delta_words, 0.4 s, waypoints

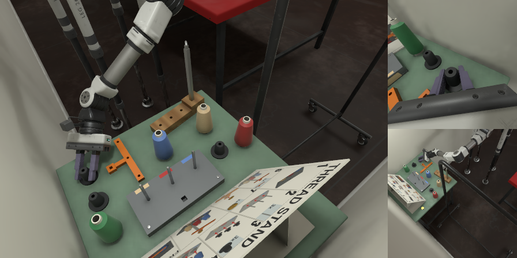R -349 578 299, -9 49 -87, -99 0 10, 30. Base. Camera 1379, -5 79 62, 100 7 0

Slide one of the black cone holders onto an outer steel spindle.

R right 20 up 40 tipaway 0 close 30 B500500500
